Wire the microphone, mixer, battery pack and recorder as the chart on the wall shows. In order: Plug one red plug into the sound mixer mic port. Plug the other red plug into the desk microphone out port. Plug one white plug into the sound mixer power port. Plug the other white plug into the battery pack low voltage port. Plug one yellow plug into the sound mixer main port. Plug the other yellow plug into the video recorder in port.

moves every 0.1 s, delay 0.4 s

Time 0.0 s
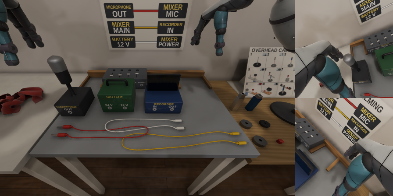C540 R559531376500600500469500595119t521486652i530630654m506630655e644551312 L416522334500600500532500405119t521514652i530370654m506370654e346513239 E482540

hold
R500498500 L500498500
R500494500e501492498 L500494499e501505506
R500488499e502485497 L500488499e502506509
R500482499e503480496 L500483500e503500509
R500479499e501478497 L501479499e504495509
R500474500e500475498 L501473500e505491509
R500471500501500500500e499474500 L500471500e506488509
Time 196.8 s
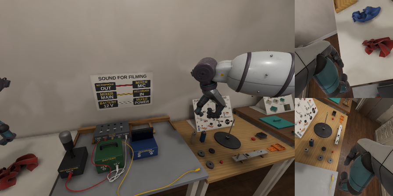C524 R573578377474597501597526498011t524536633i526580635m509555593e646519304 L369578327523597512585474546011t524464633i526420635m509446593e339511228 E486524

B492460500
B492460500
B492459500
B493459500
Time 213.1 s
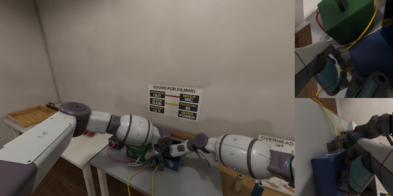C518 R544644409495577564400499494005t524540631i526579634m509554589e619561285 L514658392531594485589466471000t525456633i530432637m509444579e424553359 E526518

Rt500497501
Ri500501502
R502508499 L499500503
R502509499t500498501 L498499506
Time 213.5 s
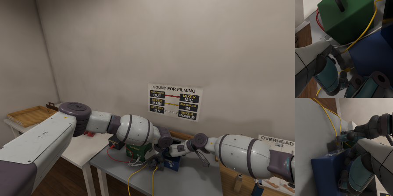C518 R544644408496577564400499494008t524538633i526580634m509554592e619561285 L514658392531594485589466471000t525456633i530432637m509444579e424553359 E526518

R502511499i500501503 L499499507500501500500
R502512499 L500500506
R502513499 L501501504
L502501503
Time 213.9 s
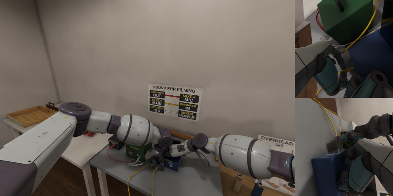C518 R544644408496577564400499494009t524537633i526580634m509554592e619561285 L514658393531594485589466471000t525456633i530432637m509444579e424553359 E526518

L502501504
Ri499502503 L502501504500499500500
L502501505
Rt500499501 L502501505
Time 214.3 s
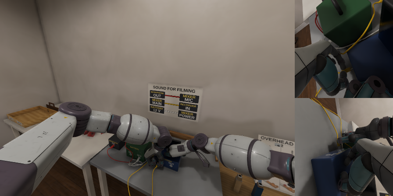C518 R544644409495576564400499494010t524536633i526580635m509554592e619561286 L514657395531594485589466470000t525456633i530432637m509444579e425553360 E526518

L502501505500499500500
L502501504
L502500504
hold
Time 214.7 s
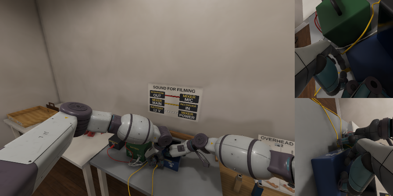C518 R544644409495576564400499494010t524536633i526580635m509554592e619561286 L514657396531594485589466471000t525456633i530432637m509444579e425553360 E526518

Ri499503503 L502501503
hold
hold
hold
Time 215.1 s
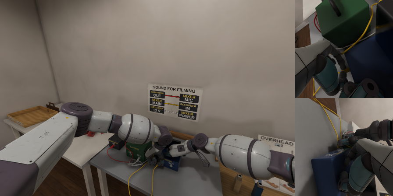C518 R544644409495576564400499494010t524536633i526580635m509554592e619561286 L515657397531594485590466472000t524456633i530432637m509444579e426553360 E526518

Ri499503504 L502501505t503480490i501520487
L504501507500499500500t503480489i501521486
L505501508t503479489
L504502508
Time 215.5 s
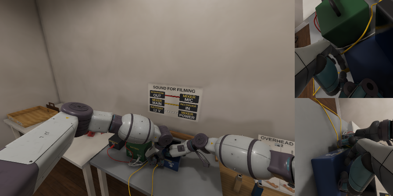C518 R544644409495576564400499494010t524536633i526580635m509554592e619561286 L515657397531594485590466472000t524456633i530432637m509444579e426553360 E526518

L504501509i504522485
L505501509500499500500
Rt501500500 L504501508
hold
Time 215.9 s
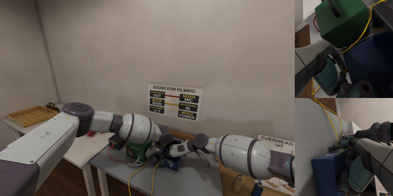C518 R544644409495576564400499494010t524536634i526580636m509554592e619561286 L516657398531594486590466473000t522455633i528431638m509444579e427554360 E526518

hold
Ri499504503
hold
Ri499504502 L504501506
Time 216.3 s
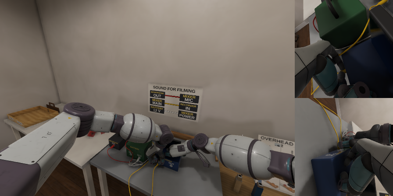C518 R544644409495576564400499494010t524536634i526579636m509554592e620561286 L516657399531594486590466474000t520455633i527431638m509444579e428554361 E526518

L505501507500498500500
Rt500501499 L505501507500496500500
L505501507500498500500
L504500508500502500500
L503500508500506500500
L502500508500508500500
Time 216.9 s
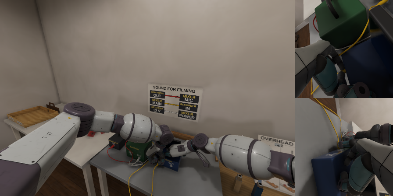C518 R545644409495576564400499494010t524536633i526580635m509554592e620561286 L516657399532594487591466475000t519454633i527431638m509444579e429554361 E526518

L501501507499506500500
L502502506
L504503505500497500500
L505503504500493500500
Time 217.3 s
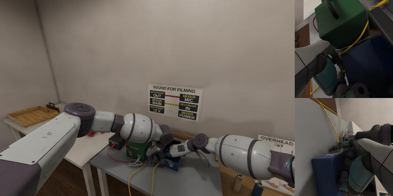C518 R544644409495576564400499494010t524537633i526580635m509554592e620561286 L516657400531594486590466472000t519454633i527431638m509444579e428554360 E526518

L505502503500492500500
L505501503499493500500
R501513500i500503503 L504500503499497501500
Rt500500501 L503499504498501502500
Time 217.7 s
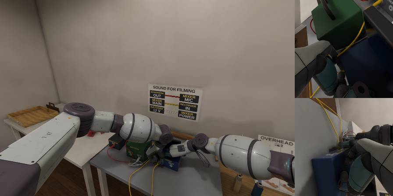C518 R545644409495576564400499494010t524537633i526581635m509554592e620561286 L516657400531594486590466472000t519454633i527431638m509444579e428554360 E526518

L502500505498504502500
Ri500502504 L502501505498504502500
hold
Rt500499500 L503501504499501501500
